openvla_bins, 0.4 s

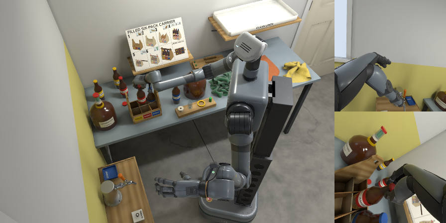R -188 -165 1855, -4 34 94, -95 -30 7, 19, tips 16 30 123, 25 64 124, 6 66 124, -14 43 56. L 12 268 1090, -53 -10 84, 84 -17 52, 96, tips 17 13 122, 29 -106 123, 6 -107 125, -18 -107 121. Base. Camera 1565, -6 -63 -77

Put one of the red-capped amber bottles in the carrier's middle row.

129 145 152 126 130 127 10 128 128 128 128 128 128 128 128 128 128 128 128 128 128 128 128 128 128 255 128 128 128 128 128 128 128 128 128 128 128 128 128 128 128
